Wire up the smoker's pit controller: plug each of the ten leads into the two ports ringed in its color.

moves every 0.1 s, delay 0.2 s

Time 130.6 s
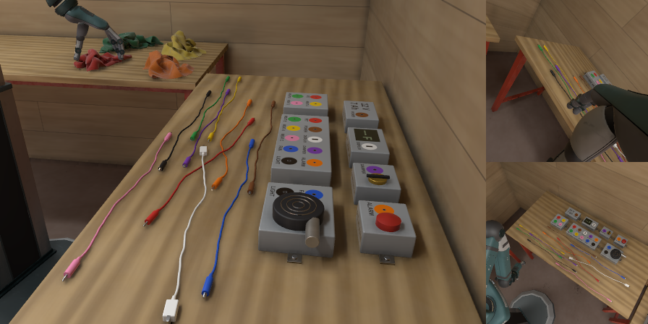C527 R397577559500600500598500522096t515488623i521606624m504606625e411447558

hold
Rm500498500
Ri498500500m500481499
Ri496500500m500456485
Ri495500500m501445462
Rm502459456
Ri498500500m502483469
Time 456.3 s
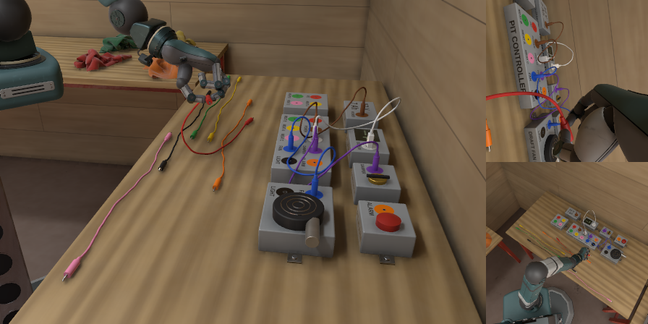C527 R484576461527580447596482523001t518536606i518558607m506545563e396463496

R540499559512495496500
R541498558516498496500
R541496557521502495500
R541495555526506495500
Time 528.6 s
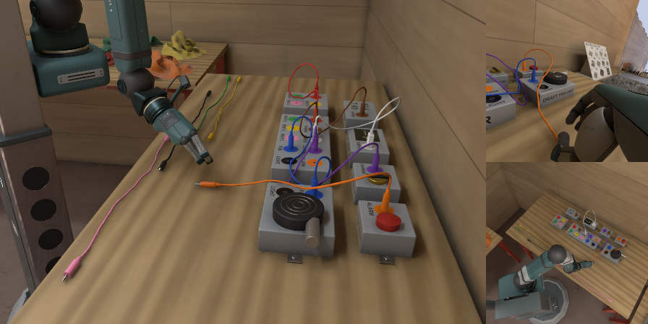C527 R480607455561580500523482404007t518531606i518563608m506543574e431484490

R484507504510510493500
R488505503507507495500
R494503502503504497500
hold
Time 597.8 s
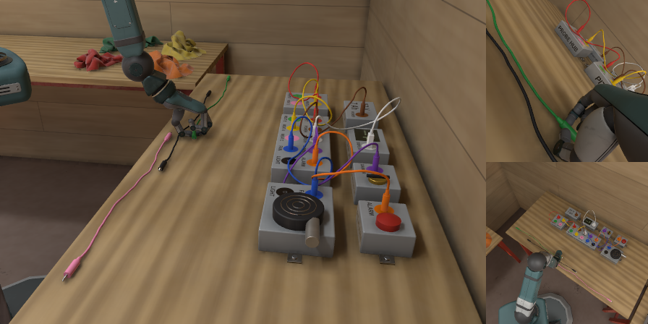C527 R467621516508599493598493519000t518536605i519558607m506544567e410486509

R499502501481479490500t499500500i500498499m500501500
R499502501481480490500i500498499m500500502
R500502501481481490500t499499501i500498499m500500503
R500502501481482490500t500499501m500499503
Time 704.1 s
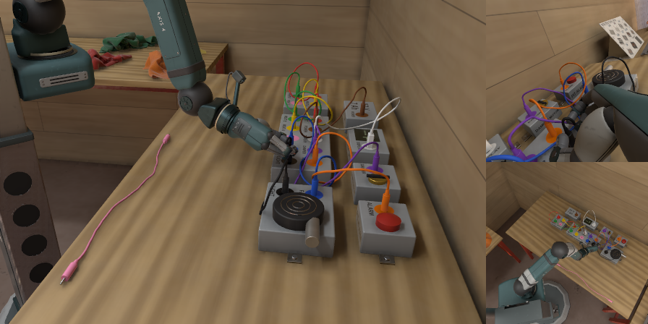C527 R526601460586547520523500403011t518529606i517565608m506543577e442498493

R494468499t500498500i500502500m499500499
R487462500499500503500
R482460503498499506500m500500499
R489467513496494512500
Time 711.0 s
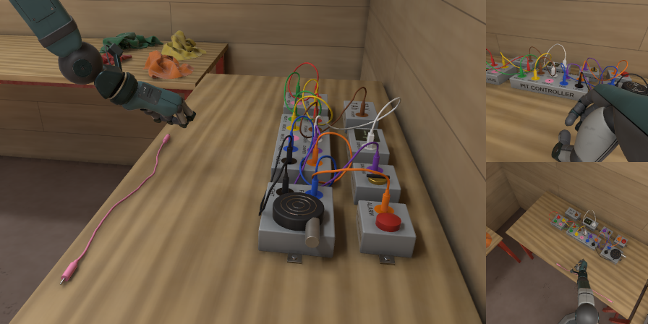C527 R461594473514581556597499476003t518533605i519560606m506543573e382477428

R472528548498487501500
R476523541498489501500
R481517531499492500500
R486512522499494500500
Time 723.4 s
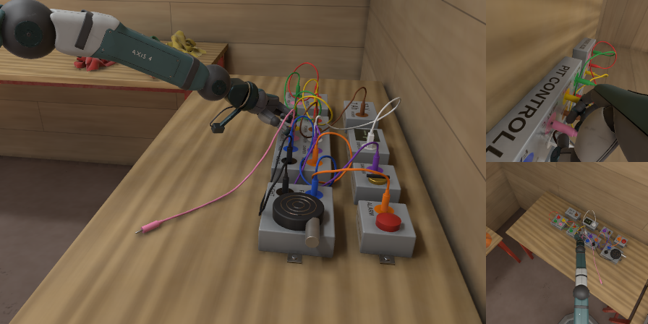C527 R530603490579555474529505596010t517529606i518565608m506543574e408537442

R501489501501499495500
R501488501501499494500
R501490501501499495500
R500493501501500496500
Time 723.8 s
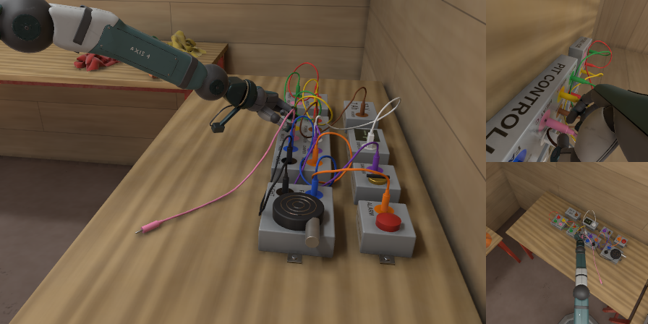C527 R531600490583551475528502596010t517529606i518565608m506543574e408534442

hold
hold
hold
Rt500505500i500495500
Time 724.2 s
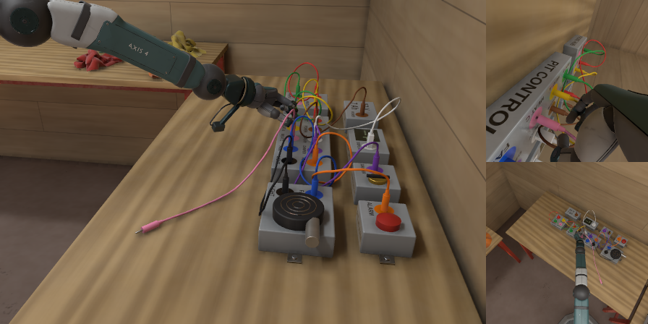C527 R531597490585547476528499596010t517529606i518565608m506543574e407532442

hold
Rt501504500i501495500
Ri501495500
Ri501495500
Rt500498500i500495500
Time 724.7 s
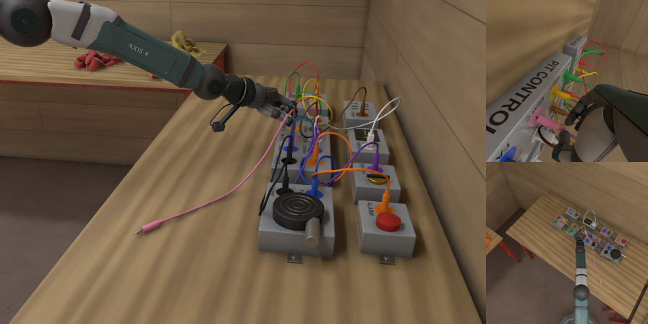C527 R531597490585547476528499596003t517534607i518560608m506543574e407532442

Rt500497500i500495500
Rt500497500i501495500
Ri501495499
Ri501495499
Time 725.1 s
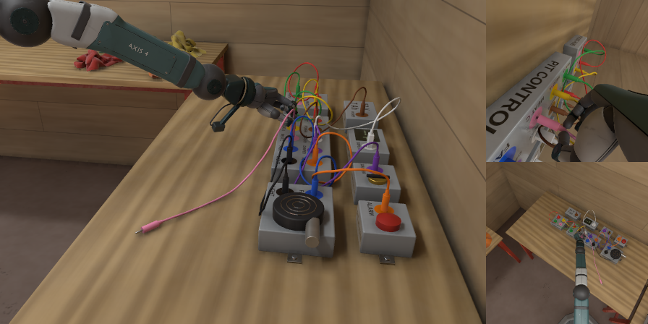C527 R531597490585547476528499596001t518532606i519554608m506543574e407532442

Rt500502499i500499499
Rt501507498i501496497m500500499
Rt501512495i502491494m500500497
R500502499t501515493i502487491
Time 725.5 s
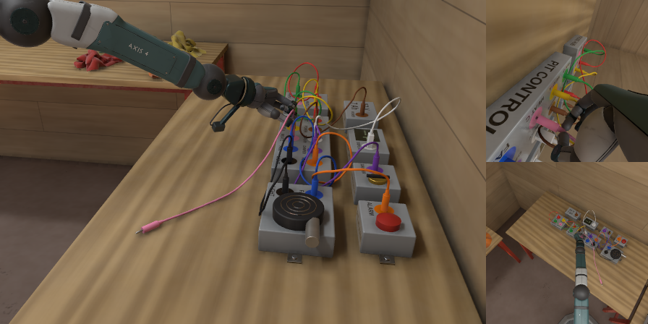C527 R531597490585547476528499596000t518532606i520550607m506543574e407532442

R500504499t501514493m500500497
R500506499t502514493i503487491m500500497
R500507499m500500497
R500508499m500500497
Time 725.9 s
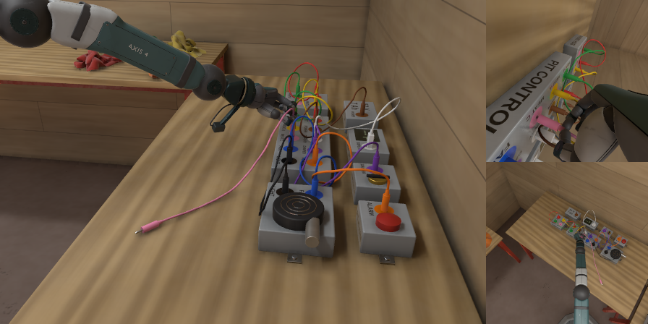C527 R531597490585547476528499596000t517535606i520550607m507543570e407532442

R500509499m500500497
R500510499499500501500
R500511500m500500497
R500512500
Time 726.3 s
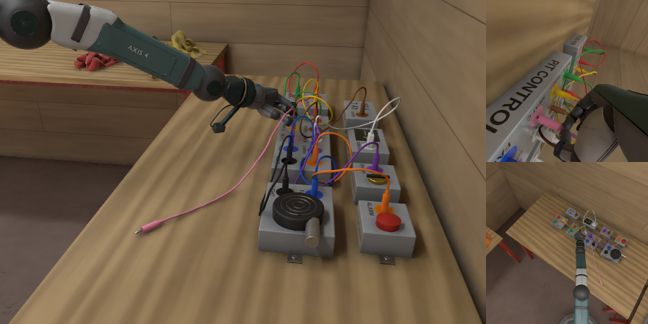C527 R531598490585546476528499596000t517536606i519550607m507543567e407533442

R499512500
R499513499m500501498
hold
R500513498
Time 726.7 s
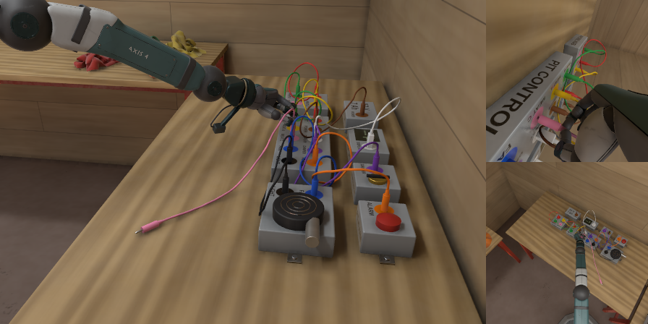C527 R531598490585546476528499596000t517536605i519550607m507543564e408534442

hold
hold
hold
R499509499
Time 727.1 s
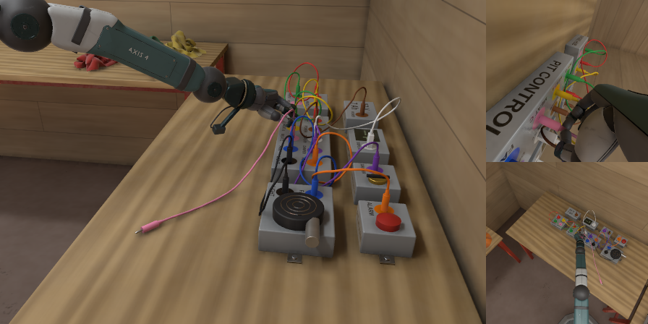C527 R531599490585547476528499596000t516536605i519550607m507544563e408534442

hold
R500510500
hold
hold
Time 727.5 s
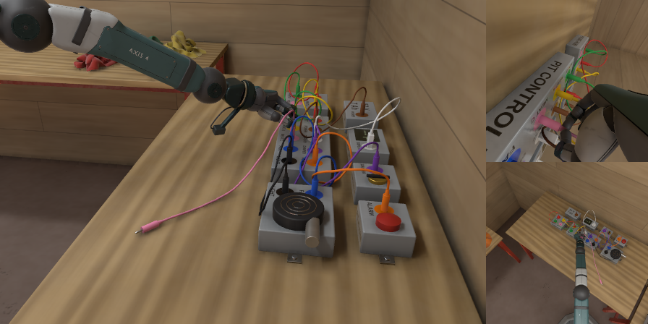C527 R531599490585547476528499596000t516536605i519550607m507544563e408534442

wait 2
R500506500
R500502500m500501500
Rt502509496i502493494m500500502
Rt501500501i499505499m500499507
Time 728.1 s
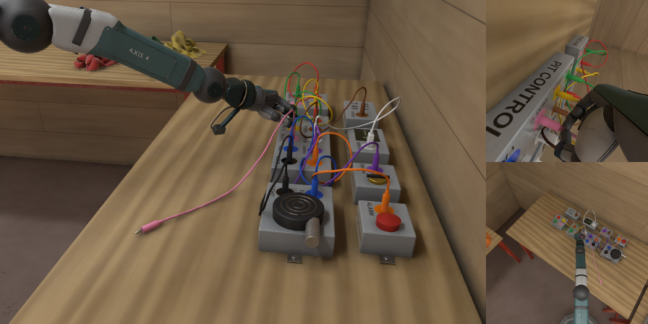C527 R531599490585547476528499596000t517536605i519550607m507544563e408534442

Rt501494502i498514500m500499510
R500502500t501492502i498515501
Rt501492502m499500505
Rt500497499i499504500
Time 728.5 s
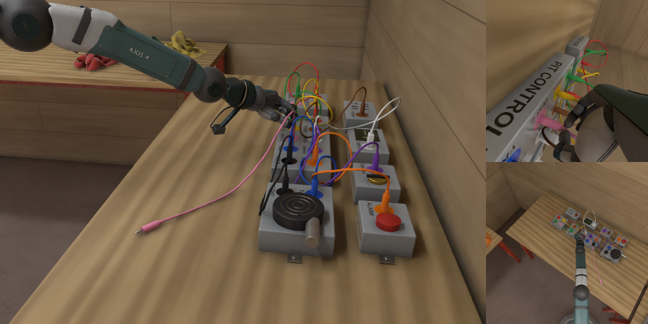C527 R531599490585547476528500596004t517532607i518559607m507543571e408534442

Rt500500499
Rt500502499i500499500
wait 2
R494496501500499500500
R488491503
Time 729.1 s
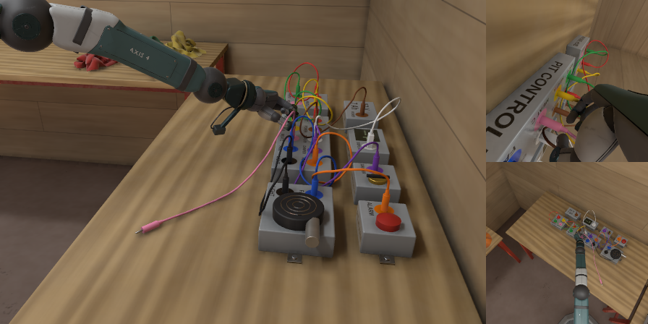C527 R531599490585547476528500596011t517529606i517565608m506543574e408534442

R482483505500498500500
R477478503t500498500i500502500
R467477496500499500500
R456480487500499500500
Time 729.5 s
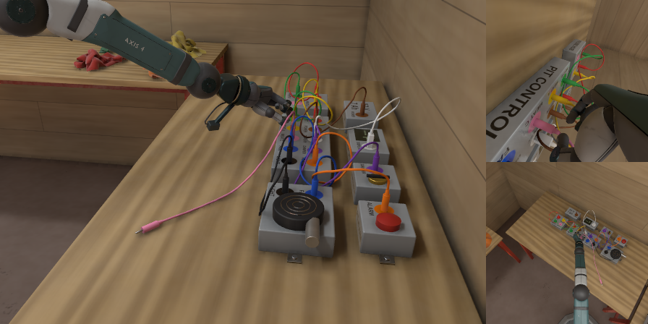C527 R527596491585547477526500596010t518529606i517565608m506543574e406526442

R447483480
R444486475501501502500
R450490474507504508500
R461495476513509513500
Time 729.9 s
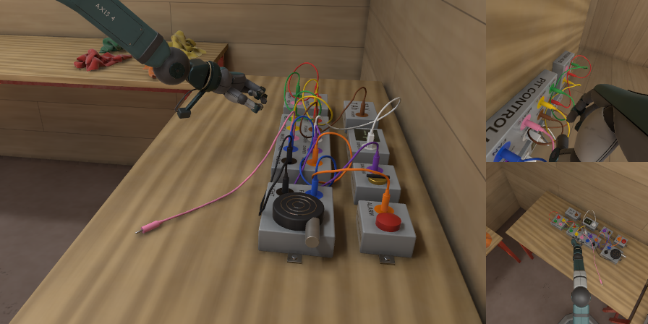C527 R509587487586546479525499597013t517527606i517567608m506543574e398503440

R475501480517512517500
R486505483518515519500
R491506486519516520500
R491506487519517519500
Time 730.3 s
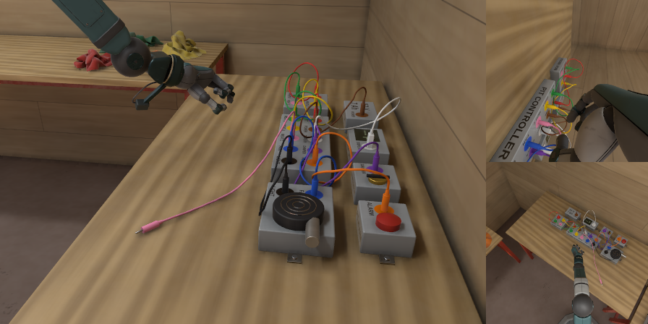C527 R491585478575563479535489593013t517527606i517567608m506543574e390488435

R491505486518518519500
R491506486517518518500
R490506487517519517500
R490506486517520517500
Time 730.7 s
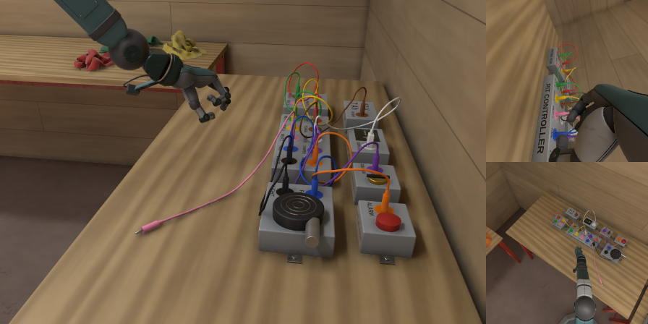C527 R486589472549586484561479576013t517527606i517567608m506543574e388485432

R489506485517521516500
R488507485516522516500
R489507485515521515500
R490506486514520513500
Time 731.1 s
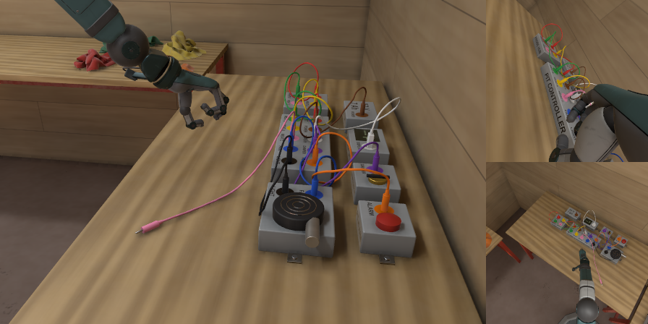C527 R481592467523597496585481550013t517527606i517567608m506543574e388483429

R491505488512518511500
R492505490509515510500
R494504492507512508500
R496503494505509505500
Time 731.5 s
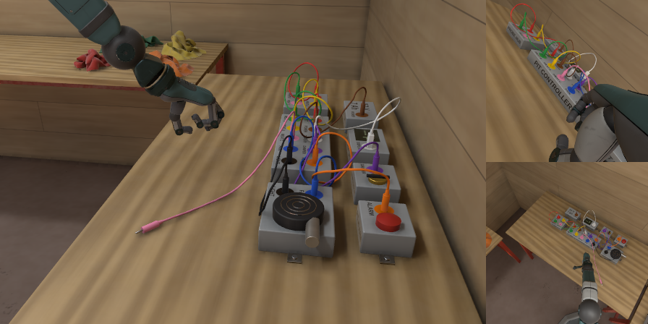C527 R476594462505599513598492519013t517527606i517567608m506543574e387482426

hold
R499500499501501501500
hold
R500500500500500500500
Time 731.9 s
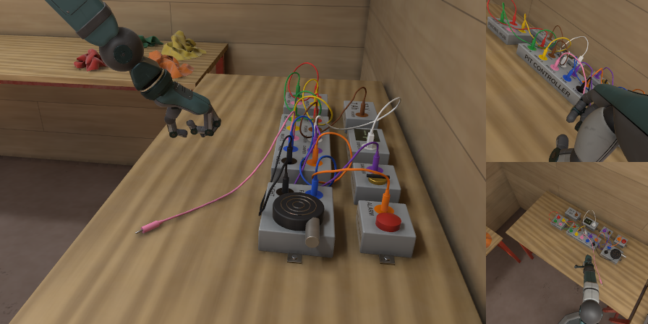C527 R473596460499598520600500506013t517527606i517567608m506543574e387481425

hold
B506500500
B517500500
B530500501
B542500501
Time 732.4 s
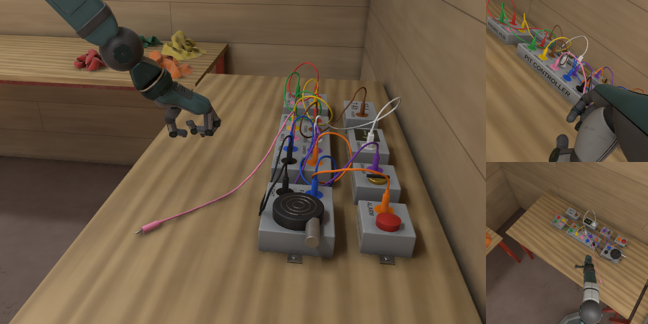C527 R473596460499598520600500506013t517527606i517567608m506543574e388481426

B551500501
B558500501
B564500501
B566500501
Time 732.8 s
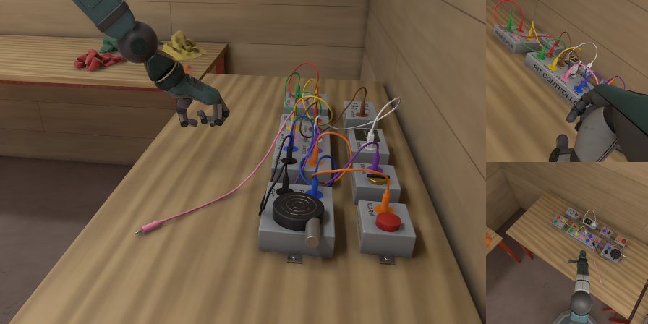C527 R478596476499598520600500506013t517527606i517567608m506543574e392481442

B566500501
B562500501
B557500501
B549500501
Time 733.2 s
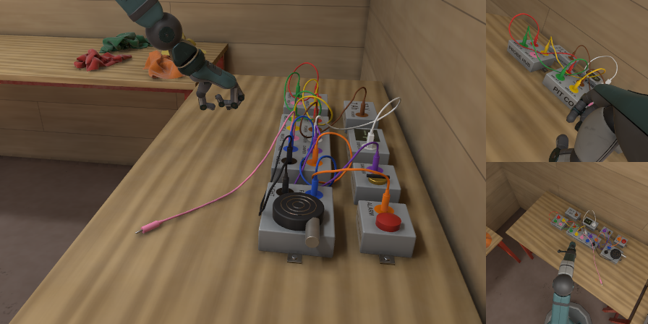C527 R486596503499598520600500506013t517527606i517567608m506543574e400481468

B539500501
B527500501
B515500500
hold
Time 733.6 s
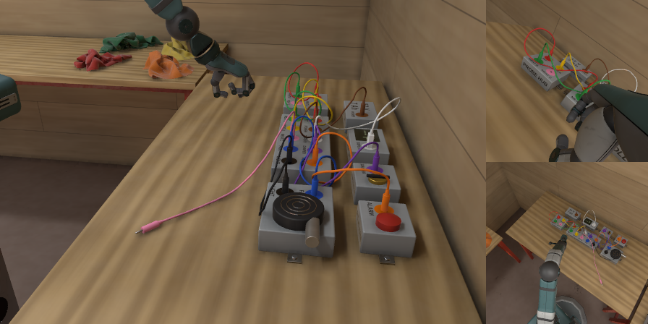C527 R493596524499598520600500506013t517527606i517567608m506543574e407481488

hold
hold
hold
hold
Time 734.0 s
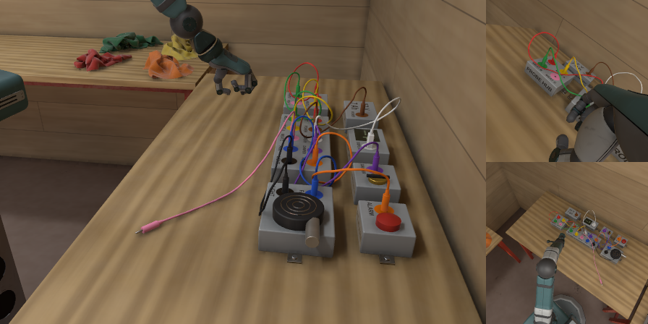C527 R494596527499598520600500507013t517527606i517567608m506543574e408481492

R496501489500501500500t500502499i500498499
R491502477500503500500t501506498i501494498m500500498
R486504465500505500500t500502499i500498499m501500500
R482505455499507500500t500506498i501494498m500500498
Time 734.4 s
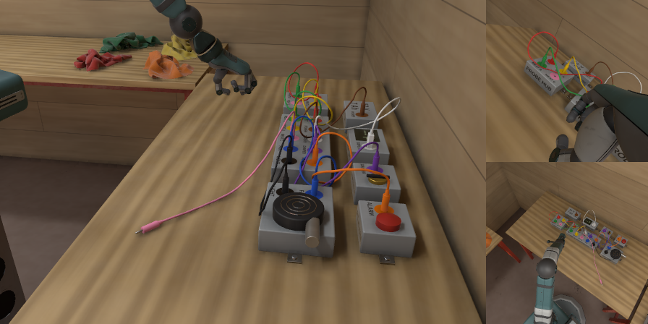C527 R493596526499598520600500506012t517528606i517567608m506543574e408481491

R478507445499508500500t500499500i500499500m500500501
R476507439499510500500t500504499i501494498m500500499
R475507435499511501500t500499501i500500501m500500502
R475508435498512501500t501505499i501495499m500500499
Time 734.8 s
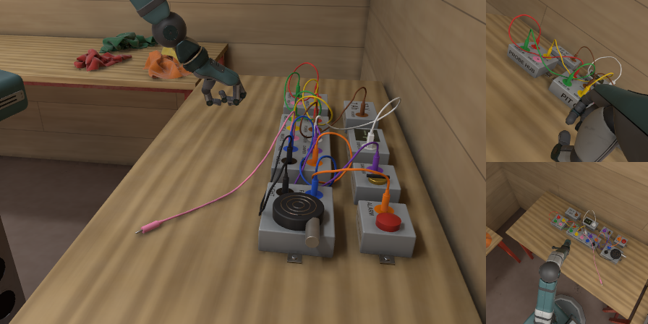C527 R486598508501598519600499496005t518533604i518562606m506543572e405477484

R475508434498513501500t500497502i499503502m500500502
R475508434498513501500
R474507433498514501500
R474508433499515501500
